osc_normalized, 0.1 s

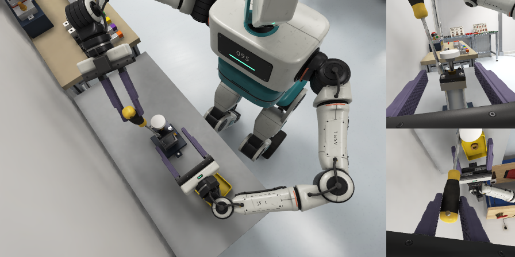R 513 -91 350, 32 69 -65, -84 52 14, 33. L 476 -20 174, -21 -98 0, -98 21 1, 90. Base. Camera 592 265 961, -23 -31 -92, -66 75 -9

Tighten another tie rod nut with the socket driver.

[0.003, -0.002, -0.011, 0.004, 0.005, 0.007, 1.00, 0.000, 0.000, 0.000, 0.000, 0.000, 0.000, -0.41, 0.000, 0.000, 0.000]
